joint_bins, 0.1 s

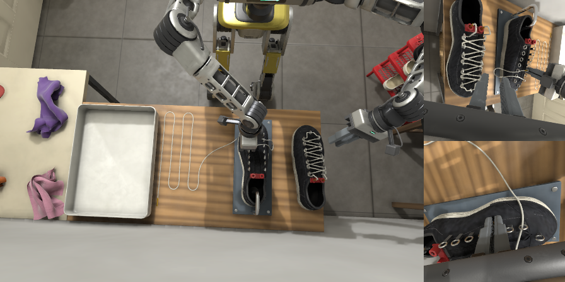R joints 118 7 -130 82 -66 56 153, 525 -32 945, 23 0 -97, -97 -1 -23, 3. L joints 115 58 -105 91 -59 65 24, 525 223 1074, 29 -50 -81, -17 -86 48, 20. Torso joints 386. Base. Camera 687 -129 1866, -18 -2 -98, -5 100 -1

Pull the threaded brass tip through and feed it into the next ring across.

131 135 128 132 128 130 124 0 128 128 128 128 128 128 128 47 128 128 128 128
